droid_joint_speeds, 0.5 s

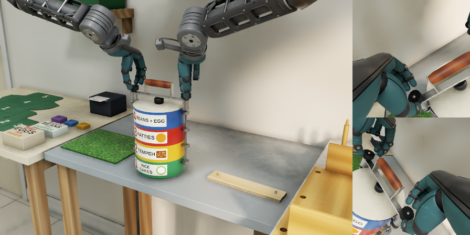R joints -32 52 -69 125 -62 -48 75, 64 -88 1019, 11 6 -99, 83 54 12, 31, tips 15 24 124, 24 70 125, 6 70 125, -10 41 64. L joints -34 38 -73 119 -69 -76 98, 60 88 1020, 13 0 -99, -99 -7 -13, 31, tips 15 -24 124, 24 -70 125, 6 -70 125, -10 -42 62. Torso joints 675. Base. Camera -814 -603 1294, 80 50 -33, 53 -85 0

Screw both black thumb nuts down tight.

[0.98, 0.29, -0.58, 0.02, 1.40, 0.76, -1.56, 0.68, 0.000, 0.000, 0.000, 0.000, 0.000, 0.000, 0.000, 0.000, 0.000, 0.000, -0.002, 0.002, -0.16, -0.64, 0.31, -0.28, 0.06, -0.63, 0.60, 0.68, 0.000, 0.000, 0.000, 0.000, 0.000, 0.002, 0.000, 0.000, 0.000, 0.000, 0.002, 0.003, 0.000, 0.000, 0.000, 0.000]
